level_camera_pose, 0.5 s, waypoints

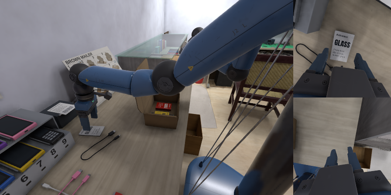R 209 299 913, -43 90 6, -2 -7 100, 30. L -261 389 466, -9 100 1, 6 0 100, 70. Base. Camera 1266, -2 51 86, 100 3 0
R552575478457590506498493600030 L435597366491600501506500600070 B500500500

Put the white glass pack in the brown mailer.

L434608366494600501509500600074
